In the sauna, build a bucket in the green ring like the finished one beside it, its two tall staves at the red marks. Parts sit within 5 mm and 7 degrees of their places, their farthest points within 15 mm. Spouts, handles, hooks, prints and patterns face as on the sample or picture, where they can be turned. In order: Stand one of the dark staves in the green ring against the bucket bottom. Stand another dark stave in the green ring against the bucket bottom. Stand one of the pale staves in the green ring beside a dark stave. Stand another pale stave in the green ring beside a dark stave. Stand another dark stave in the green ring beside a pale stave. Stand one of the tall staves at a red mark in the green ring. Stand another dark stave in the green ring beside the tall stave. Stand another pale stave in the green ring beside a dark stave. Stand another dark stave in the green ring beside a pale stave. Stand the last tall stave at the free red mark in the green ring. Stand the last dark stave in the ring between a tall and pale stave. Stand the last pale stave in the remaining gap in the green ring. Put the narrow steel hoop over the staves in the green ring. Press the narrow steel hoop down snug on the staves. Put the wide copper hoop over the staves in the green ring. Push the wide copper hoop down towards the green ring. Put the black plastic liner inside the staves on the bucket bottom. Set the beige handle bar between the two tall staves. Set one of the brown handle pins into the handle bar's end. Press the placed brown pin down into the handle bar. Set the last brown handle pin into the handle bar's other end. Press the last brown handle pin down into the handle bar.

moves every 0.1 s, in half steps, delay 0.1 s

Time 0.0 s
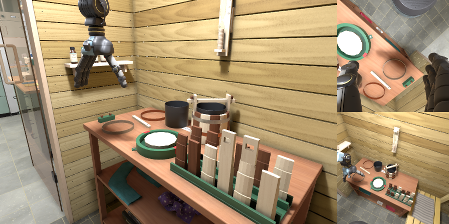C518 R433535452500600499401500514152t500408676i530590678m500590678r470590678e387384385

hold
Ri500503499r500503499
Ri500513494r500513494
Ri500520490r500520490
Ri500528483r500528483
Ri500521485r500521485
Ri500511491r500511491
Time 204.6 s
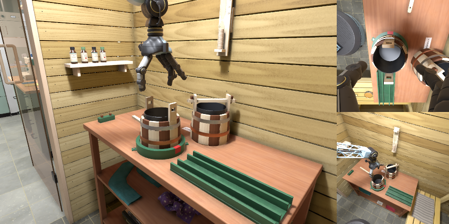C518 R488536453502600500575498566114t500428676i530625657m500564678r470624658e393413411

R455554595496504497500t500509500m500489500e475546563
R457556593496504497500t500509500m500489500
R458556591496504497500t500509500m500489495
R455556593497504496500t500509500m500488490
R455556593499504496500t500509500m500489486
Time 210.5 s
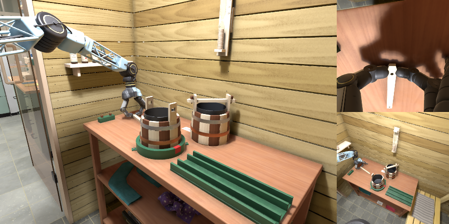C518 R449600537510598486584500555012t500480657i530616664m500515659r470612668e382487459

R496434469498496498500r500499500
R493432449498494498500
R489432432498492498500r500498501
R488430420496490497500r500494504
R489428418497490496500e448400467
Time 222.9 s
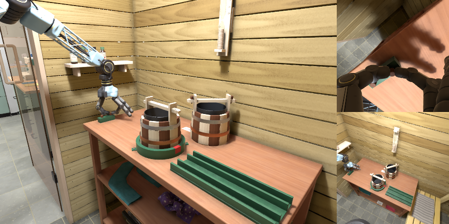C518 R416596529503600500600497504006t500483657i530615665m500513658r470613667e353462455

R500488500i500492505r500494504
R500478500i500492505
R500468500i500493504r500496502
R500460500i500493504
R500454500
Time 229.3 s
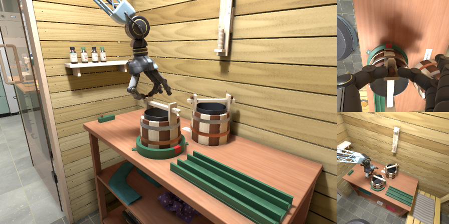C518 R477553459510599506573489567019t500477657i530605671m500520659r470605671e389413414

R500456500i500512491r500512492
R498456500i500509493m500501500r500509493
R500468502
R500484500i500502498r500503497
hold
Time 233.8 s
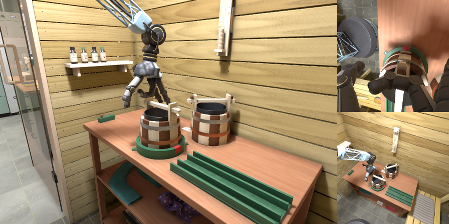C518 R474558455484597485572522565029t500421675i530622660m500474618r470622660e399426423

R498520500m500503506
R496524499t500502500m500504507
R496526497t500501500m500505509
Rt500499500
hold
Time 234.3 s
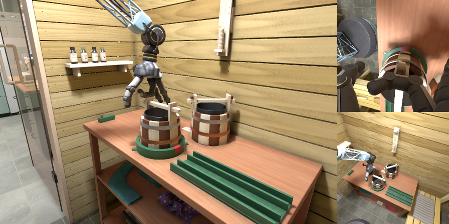C518 R474558456484598485572522566027t500423675i530622660m500473617r470622660e399426423

hold
R495528495
R495530495t500501500
R495532495
Rt500502500
Rt500501500
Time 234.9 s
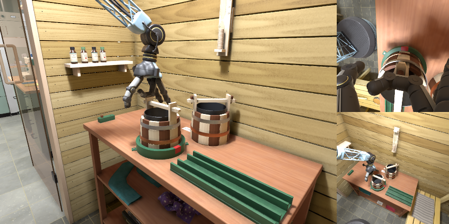C518 R474559456485598486573521566028t500422675i530622660m500473616r470622660e399426423

Rt500498500
R495526495t500498500
R495508495e501510508
R496482497e494498501
R500448500498500502500t500501500m500504509e489482489
R504418501m500501502e485468478
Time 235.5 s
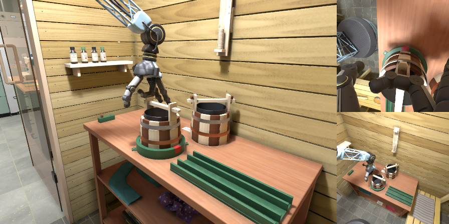C518 R474557455484598485572522565032t500421675i530622660m500476623r470622660e398426423

R504416501t500502500m500498496e485468478
R502436502m500497494e488478484
R502468502m500498495
R500488500500500500500m500499497
Rt500498500
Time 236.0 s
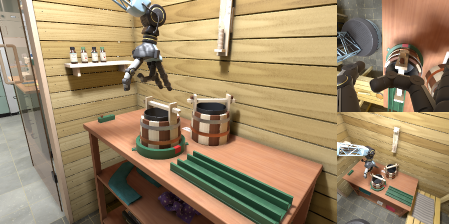C518 R474541456484598485572522565030t500422676i530622660m500475621r470622660e395419418

Rt500498500
Rt500510501i500504496m500514525
Rt500526501m500565557
Rt500521501m500565551
Rt500511500m500561529
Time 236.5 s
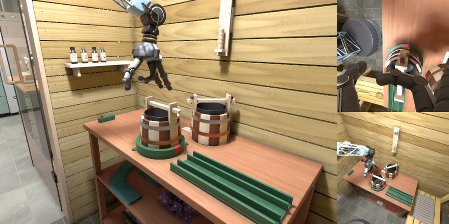C518 R474541456484598485572522566036t500431676i530622660m500490649r470622660e395419418

Rt500496500m500534505
Rm500525502
Rt500492498m500519501
Rt500492498m500516501
Rt500489499m500513500
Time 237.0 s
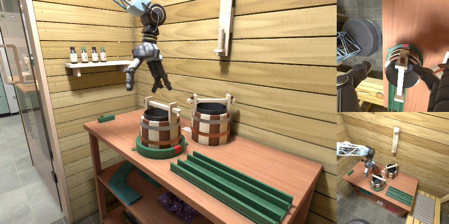C518 R474541456484598485572522566102t500435677i530622660m500560678r470622660e395419418

Rt500489499m500512499
Rt500490500m500511500
Rt500488500m500511500
Rt500489500m500510500
R493504507500506500500t500509500i500503497m500493500r500503497
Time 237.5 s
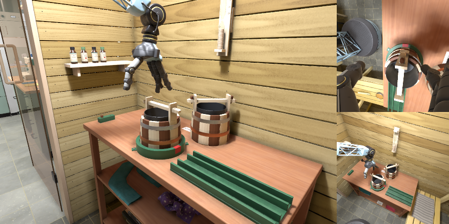C518 R474541456484598485572522566137t500420676i530622660m500580678r470622660e395419418

R482514518502514498500t500518500m500488500
R461528535503528496500t500514499
R443540553503540494500t500506499m500493500
R429548565503550494500m500492500
R424552569503554492500t500502500m500490500
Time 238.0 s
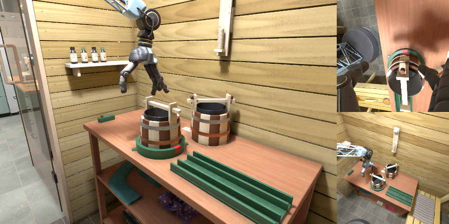C518 R467546462484598489584519551116t500431676i530621660m500571678r470621660e391420421

R424552569503554492500t500505500m500489500
R424552571503554492500t500508500m500489500
R424552571503554492500t500509500m500489500e434526540
R424554571501554492500t500508500m500489500
R422552570501554492500t500507499m500488495
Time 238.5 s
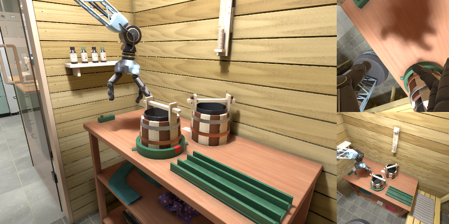C518 R448559481488599498599513506094t500438676i530621660m500555678r470621660e376425430

R422552570499556492500t500507500m500488490
R424552571499556492500t500508500m500489486
R422554572499554492500t500509499m500490487
R422554570497554492500t500510494m500491491
R424552571497554492500t500511489m500490496e418568542
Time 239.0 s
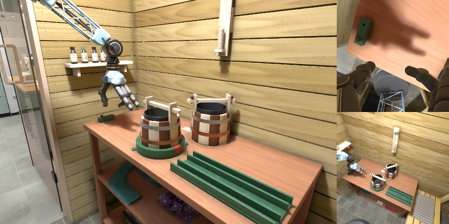C518 R429573499495600501590505458064t500448676i530621660m500536664r470621660e358436441

R424552571497554494500t500511485m500491499e420576540
R426552569497552494500t500510487m500495500
R436546560497546496500t500509492m500495500
R452534546496536497500t500507497m500496500
R472520527498522498500t500506499
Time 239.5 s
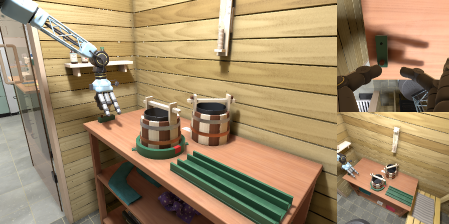C518 R410586516501600497562498421036t500466659i530621660m500525660r470621660e339455450

R489508511t500505500
Rt500505501
Rt500502500m500498499
R502500500t500503499i500502498m500494498r500502498
R502506500t500502500i500504496m500501500r500504496
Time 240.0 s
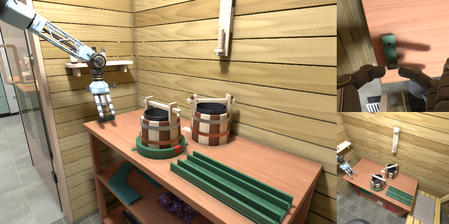C518 R406588520501600496554496416025t500473658i530621660m500521660r470621660e336459452

R502516498t500501500i500504497m500499500r500504497
R503524496t500502501i500505496m500503501r500505496
R500526498t500502500
R500524498
R500522500
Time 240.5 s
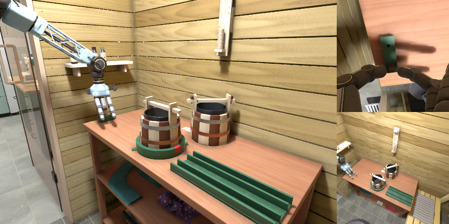C518 R407593520501600496554496416022t500475658i530624658m500521660r470624658e337462453

R500518500
Ri500502498r500502498
hold
hold
hold
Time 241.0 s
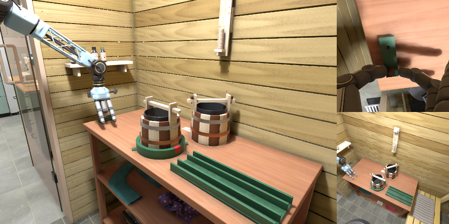C518 R407596520501600497554496416022t500476658i530623659m500521660r470623659e337464454

R500502500
R500506500
R500500500
Rt500500501
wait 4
Ri500502498r500502498
Rt500504500m500496500
Rt500505500m500495500
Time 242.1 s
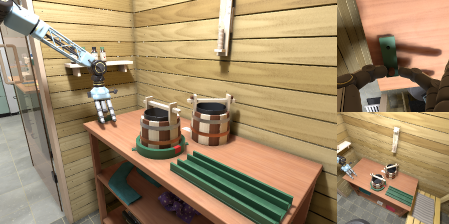C518 R407596520501600497554496416021t500476658i530623659m500521660r470623659e337463454

Rm500495500
Rt500504500m500495500
Rm500495500
Rt500503500m500495500
Rt500501498i500502498m500495497r500502498
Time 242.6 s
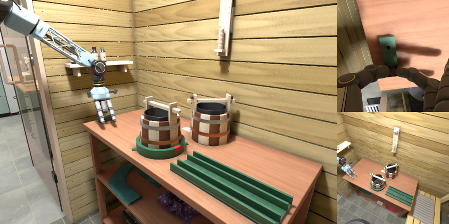C518 R406596520501600497554496416011t500481658i530622659m500515660r470622659e337463454

Rt500507495i500499501m500488492r500499501
Rt500511493i500495504m500481487r500495504
Rt500508496i500492507m500486492r500492507
Rt500504498i500491507m500493496r500491507
Ri500492506m500493497r500492506
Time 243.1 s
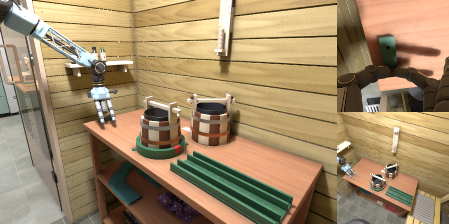C518 R407596520501600497554496416007t500482657i530617663m500513659r470617663e337464454

R500494500i500494504r500494504
R500486500
R500476500t500506498i500498501m500491496
R500468500i500497502
R500460500i500496503r500503498
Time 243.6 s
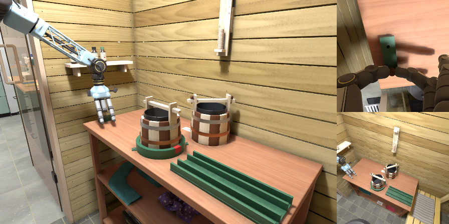C518 R407594520501600497554496416008t500482657i530608670m500513659r470605672e337462453

R500454498
R505452495500502500500i500499500m500490495
R511452489500504500500i500502498
R527448475500512500500
R548446456500520500500
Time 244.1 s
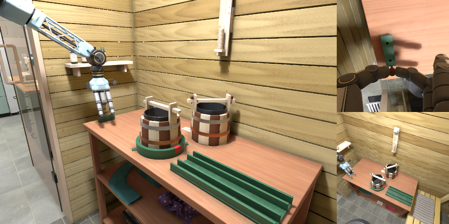C518 R407582519501600497553497415008t500482657i530602674m500513659r470605672e336455450

R567446438498526500500e518464484
R576452429498530500500e522468487
R576458427500530500500t500506497m500489495e528470488
R578460428500530500500t500508496m500487493e532472488
R580458426498532500500t500507497m500489494e534474488
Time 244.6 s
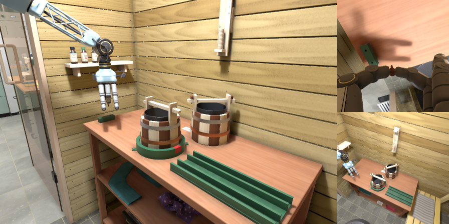C518 R423570504501600497532497405008t500482657i530601674m500513660r470605672e341445446

R578458428498532500500t500506497m500489495e536476489
R578458428500532500500e536478489
R580458426500530500500t500508496m500487493
R578460428498530500500t500506497m500489494
R578458428498532500500m500490495
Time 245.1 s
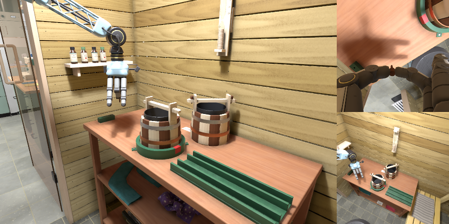C518 R444559485500600497505497400007t500482657i530601674m500513660r470605672e351438442

R578460428498532500500m500489494
R578458426500530500500t500508496m500487493e545490492
R578458426500530500500t500506497m500489494
R578458428500532500500m500490495
R578458428498532500500
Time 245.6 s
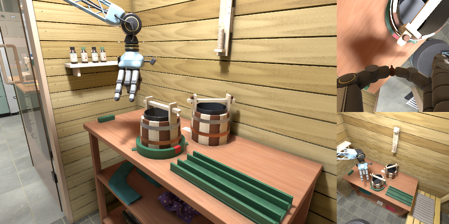C518 R464548466498600497477497403007t500482657i530601674m500513660r470605672e362434439

R580460428498530500500t500507497m500488494
R578460426498530500500t500508496m500486492
R578460426500532500500t500505497m500490495e556502491
R578458426500532500500e558504491
R578458428500530500500t500507497m500488494e562504488
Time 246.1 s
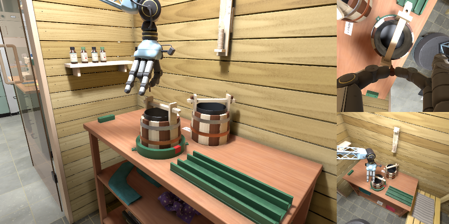C518 R484538447497600497451496413007t500482657i530601674m500513660r470605672e376433436

R576468427500530500500t500508496m500486492
R574482431500530500500t500507497m500488494
R562508442500524500500t500506497m500491495
R546536458500518498500m500490495
R528556473498512498500
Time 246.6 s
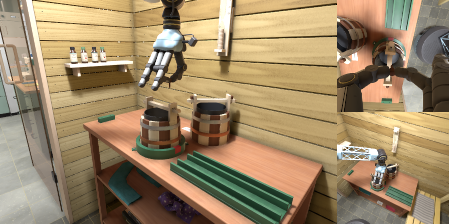C518 R503532430496600498430496429007t500482657i530601674m500513660r470605672e393435433

R512562487
R504558497500502500500t500508496m500487493e512530514
R500550498t500506497m500491495e508526513
R500534500
hold
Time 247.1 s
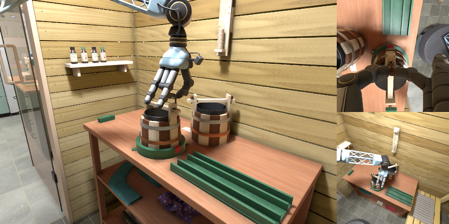C518 R507546426496600498426496433007t500482657i530601674m500513660r470605672e399443436

hold
hold
hold
R500502500498500500500
R500506502496500501500
R499510504496500503500
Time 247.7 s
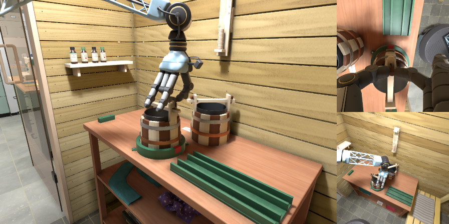C518 R507548426497600498426496433007t500482657i530601674m500513660r470605672e399444437

R500512502
R500512500
R498510500
R498510500
R500510500
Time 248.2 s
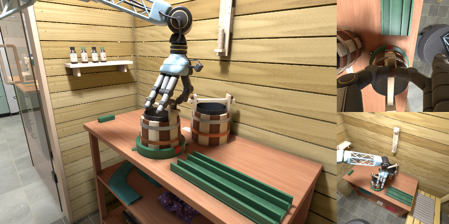C518 R507551427495600496426494433007t500482657i530601674m500513660r470605672e400446438

R500498500t500507497m500488494
Rm500487493
Rt500508496
hold
hold
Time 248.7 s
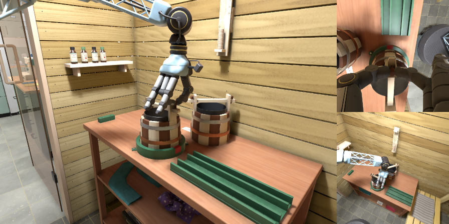C518 R507551427495600496426494433007t500482657i530601674m500513659r470605672e400446438

hold
Rt500505497m500491495
R500502500
R500506500
R500508500
R500508500
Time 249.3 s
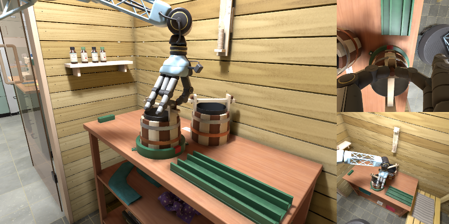C518 R507552427495600496426494433007t500482657i530601674m500513659r470605672e400446438

R500498500t500508497m500488494
hold
hold
hold
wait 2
R500502500t500505497m500490495
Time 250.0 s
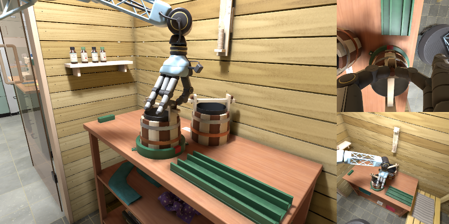C518 R507551427495600496426494433007t500483657i530601674m500513659r470605672e400446438

R500504500
R500506500
R500500500t500507497m500488494
Rm500487493
hold
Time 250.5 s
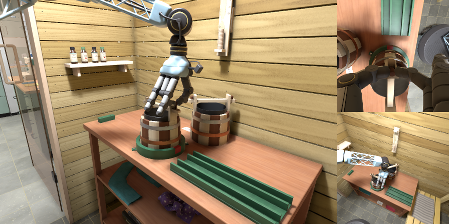C518 R507552427495600496426494433007t500482657i530601674m500513659r470605672e400446438

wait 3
Rt500506497i500505497m500490495r500502499
Rt500502499i500502499m500496498r500501500
Rt500499500i500501500m500500501
Ri500499500m500501500
Rt500499500
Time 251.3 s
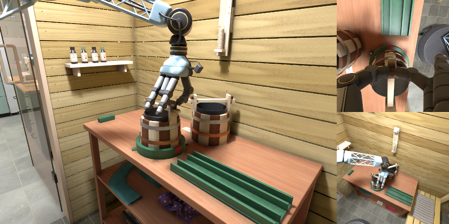C518 R507552427495600496426494433009t500481657i530602674m500514660r470605672e400446438

Rt500499500m500501499
Rt500497500i500505497m500504499r500504497
Rt500495500m500506499
Rt500495500i500504498m500505500
Rt500498501i500510494r500511492
R500496500t500500501i500514490m500501501r500510493
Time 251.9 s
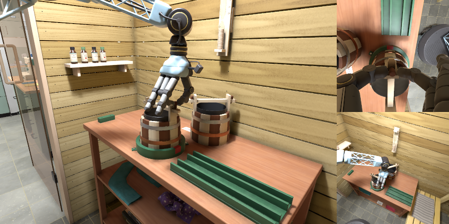C518 R507552427495600496426494433019t500477657i530606672m500520659r470604673e400446438

R500482500i500511492r500517487
R500468500i500509493
R498460500i500507494r500509493
R498464500r500505496
R500476500i500504496r500505496
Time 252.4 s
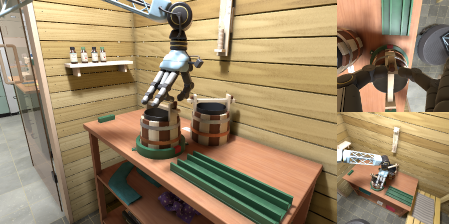C518 R507546427495600496426494433021t500477658i530621661m500521660r470617663e399444436

Ri500502498r500505496
Ri500502498r500505495
Ri500504496
Rt500483509m500494502
Rt500478508m500493500r500501499
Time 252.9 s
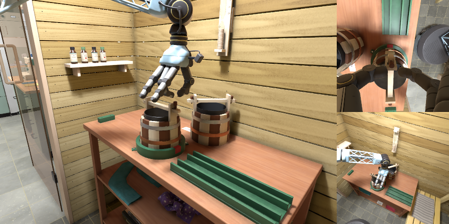C518 R507543427495600496426494433021t500477658i530622659m500521660r470623658e399442436

Rt500479508m500490495
Rt500482506m500490494
Rt500486506m500490494
Rt500487505m500491494
Rt500487504m500491493
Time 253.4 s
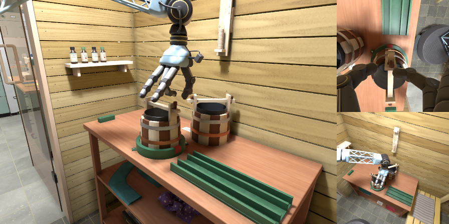C518 R507543427495600496426494433034t500450670i530622659m500508655r470624657e399442436

Rt500486503m500491493
Rt500486502m500492493
Rt500486501m500492492
Rm500492492
Rm500493492
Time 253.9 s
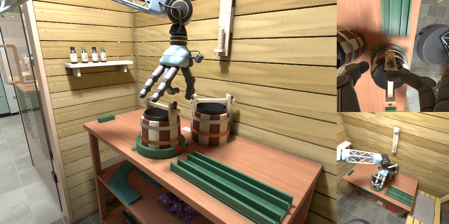C518 R507544427495600496426494433041t500430674i530622659m500495645r470624657e399442436

Rm500493492
Rm500494491
R502504502504500497500m500494491
R505510507507500491500m500495491
R507516509512500485500t500501500m500495492
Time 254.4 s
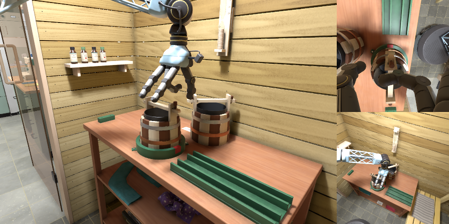C518 R507544427496600497426495433037t500424674i530622659m500484631r470624657e399442436

R509518511516500482500t500500501m500495493
R511518511519500480500t500498501m500495495
R511518511517500480500m500495495
R509518511515500482500e486486496
R507512509512500485500t500499500
